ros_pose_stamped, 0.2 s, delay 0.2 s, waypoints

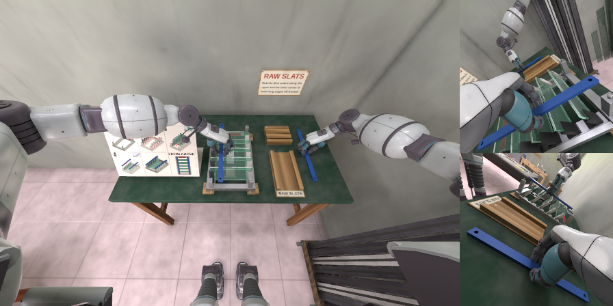R 633 -436 22, 0 6 -100, 2 100 6, 16, tips 20 38 153, 33 74 154, 8 74 154. L 567 45 113, 0 -5 -100, -2 100 -5, 21, tips 21 -37 153, 34 -78 155, 9 -78 155. Base. Head 0 54. Camera 114 1 728, 58 0 -81, 0 -100 0
right_pose: {position: {x: 0.6325, y: -0.4362, z: 0.0218}, orientation: {x: 0.008, y: 1.000, z: 0.028, w: 0.000}}
right_gripper: {position: 0.0160}
right_thumb: {thumb_x: 0.0199, thumb_y: 0.0376, thumb_z: 0.1532}
right_index: {index_x: 0.0332, index_y: 0.0740, index_z: 0.1542}
right_middle: {middle_x: 0.0085, middle_y: 0.0740, middle_z: 0.1542}
left_pose: {position: {x: 0.5668, y: 0.0451, z: 0.1126}, orientation: {x: -0.011, y: 1.000, z: -0.025, w: 0.000}}
left_gripper: {position: 0.0207}
left_thumb: {thumb_x: 0.0214, thumb_y: -0.0371, thumb_z: 0.1535}
left_index: {index_x: 0.0338, index_y: -0.0781, index_z: 0.1548}
left_middle: {middle_x: 0.0091, middle_y: -0.0783, middle_z: 0.1548}
base: {forward: 0.0000, left: 0.0000, turn_left: 0.000}
head: {pan: 0.002, tilt: 0.951}

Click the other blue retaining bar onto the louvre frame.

right_pose: {position: {x: 0.6322, y: -0.4366, z: 0.0165}, orientation: {x: 0.003, y: 1.000, z: 0.026, w: 0.002}}
right_gripper: {position: 0.0020}
right_thumb: {thumb_x: 0.0214, thumb_y: 0.0585, thumb_z: 0.1471}
right_index: {index_x: 0.0318, index_y: 0.0651, index_z: 0.1512}
right_middle: {middle_x: 0.0078, middle_y: 0.0631, middle_z: 0.1493}
left_pose: {position: {x: 0.5679, y: 0.0447, z: 0.1124}, orientation: {x: -0.012, y: 1.000, z: -0.024, w: 0.000}}
left_gripper: {position: 0.0026}
left_thumb: {thumb_x: 0.0228, thumb_y: -0.0529, thumb_z: 0.1490}
left_index: {index_x: 0.0326, index_y: -0.0700, index_z: 0.1526}
left_middle: {middle_x: 0.0087, middle_y: -0.0703, middle_z: 0.1519}
base: {forward: 0.0000, left: -0.0001, turn_left: 0.000}
